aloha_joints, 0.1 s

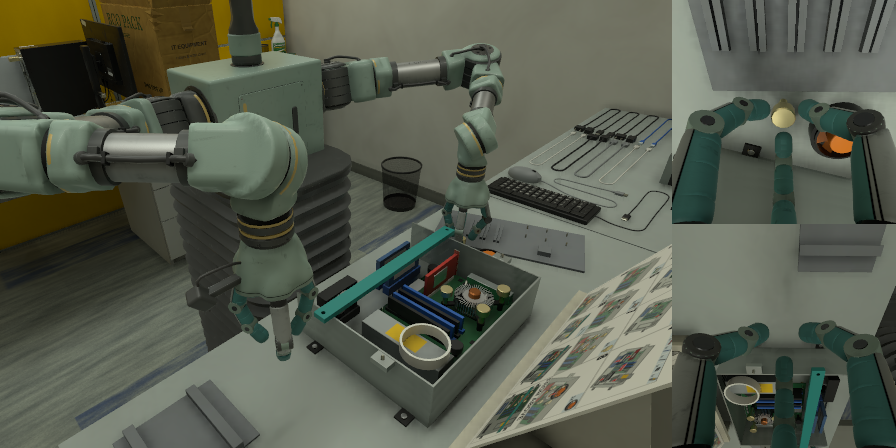R joints 115 51 -109 100 -109 106 42, 491 -302 187, 0 0 -100, -87 49 0, 32, tips 0 -24 147, 21 12 147, -21 12 147. L joints 101 56 -117 121 -119 85 91, 411 278 36, 0 0 -100, 63 77 0, 31, tips 0 23 147, 20 -11 146, -20 -12 146. Torso joints 313. Base. Camera 833 -525 587, -62 59 -51, 70 72 -2
[1.761, 0.973, -2.035, 2.119, -2.080, 1.486, 1.591, 0.22, 0.000, 0.023, 0.147, 0.020, -0.011, 0.146, -0.020, -0.012, 0.146, 2.004, 0.893, -1.909, 1.753, -1.897, 1.848, 0.734, 0.23, 0.000, -0.024, 0.147, 0.021, 0.012, 0.147, -0.021, 0.012, 0.147, 0.313, 0.000, 0.000, 0.000]

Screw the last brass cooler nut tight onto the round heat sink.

[1.747, 0.972, -2.037, 2.116, -2.090, 1.475, 1.597, 0.22, 0.000, 0.024, 0.147, 0.020, -0.012, 0.146, -0.020, -0.012, 0.146, 2.004, 0.893, -1.909, 1.753, -1.897, 1.848, 0.734, 0.23, 0.000, -0.024, 0.147, 0.021, 0.012, 0.147, -0.021, 0.012, 0.147, 0.313, 0.000, 0.000, 0.000]
